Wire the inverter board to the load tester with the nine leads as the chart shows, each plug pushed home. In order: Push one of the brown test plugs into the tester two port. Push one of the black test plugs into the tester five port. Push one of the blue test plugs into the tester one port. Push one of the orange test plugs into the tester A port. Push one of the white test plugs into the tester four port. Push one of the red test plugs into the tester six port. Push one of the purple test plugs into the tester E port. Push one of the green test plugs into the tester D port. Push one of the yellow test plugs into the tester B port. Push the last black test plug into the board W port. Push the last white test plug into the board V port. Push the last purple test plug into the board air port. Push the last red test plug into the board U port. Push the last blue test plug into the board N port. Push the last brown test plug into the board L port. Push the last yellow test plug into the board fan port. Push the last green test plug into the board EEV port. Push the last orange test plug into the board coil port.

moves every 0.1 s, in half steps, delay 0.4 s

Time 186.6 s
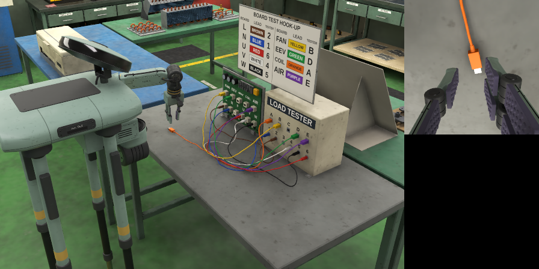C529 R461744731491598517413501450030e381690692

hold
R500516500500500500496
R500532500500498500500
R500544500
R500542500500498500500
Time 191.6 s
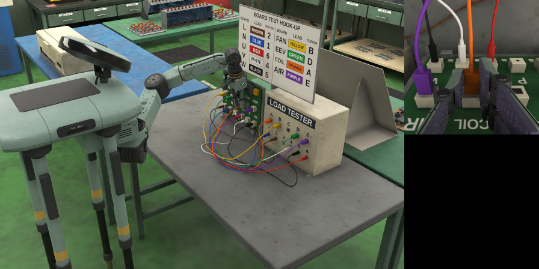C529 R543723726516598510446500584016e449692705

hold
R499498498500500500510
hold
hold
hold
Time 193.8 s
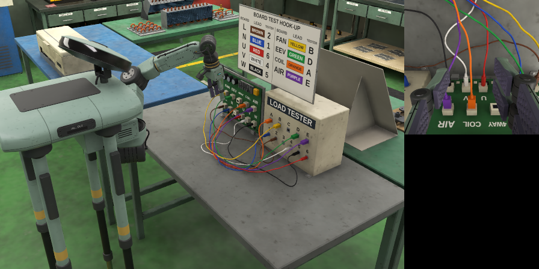C529 R515703708517598511446500584050e423682703

hold
hold
hold
hold
hold
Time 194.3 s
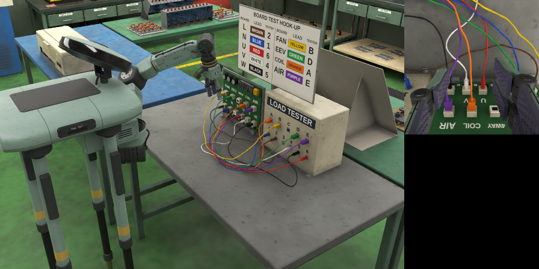C529 R513702707517598510446500584050e422681703

hold
hold
hold
hold
hold
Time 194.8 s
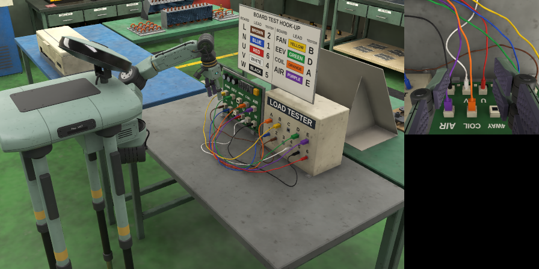C529 R513702707516598510446500584050e422681703

hold
hold
hold
hold
hold
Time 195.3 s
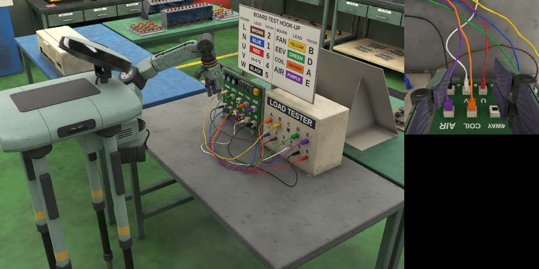C529 R513702707516598510446500584050e422681703

done
